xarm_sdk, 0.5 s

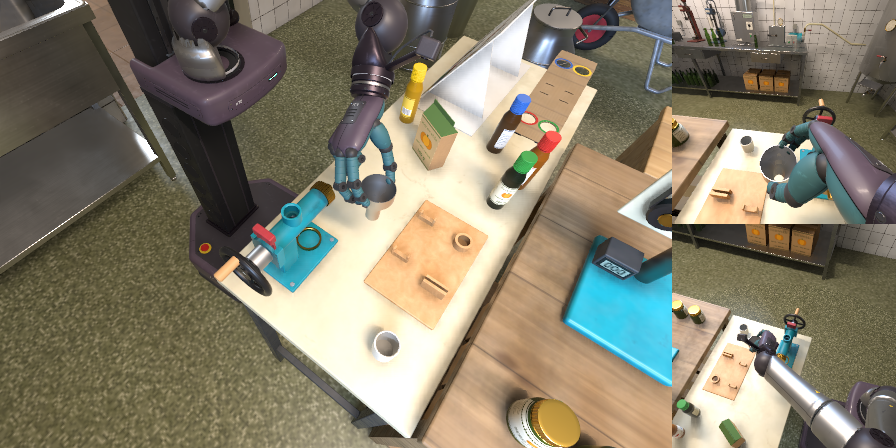R 556 -127 217, 55 -14 -82, -24 -97 0, 50, tips 16 15 124, 24 81 126, 5 80 125, -10 43 56, -22 42 51. Base. Camera 677 -454 649, -26 46 -85, 83 55 4
arm.set_servo_cartesian([556.0, -126.8, 216.9, 179.9, -34.4, -13.8])
arm.set_gripper_position(447)
arm.move_thumb(15.6, 15.1, 124.5)
arm.move_index(24.2, 81.1, 125.7)
arm.move_middle(5.3, 80.0, 125.0)
arm.move_ring(-9.9, 43.0, 56.1)
arm.move_little(-21.9, 41.8, 50.6)
base.move(0.0, 0.0, 0.0)

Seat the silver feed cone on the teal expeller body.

arm.set_servo_cartesian([462.8, -198.5, 253.8, 179.2, -34.5, -26.5])
arm.set_gripper_position(318)
arm.move_thumb(16.8, 27.9, 123.1)
arm.move_index(22.7, 73.1, 124.5)
arm.move_middle(5.3, 74.4, 124.0)
arm.move_ring(-10.0, 43.3, 56.0)
arm.move_little(-21.5, 41.8, 50.6)
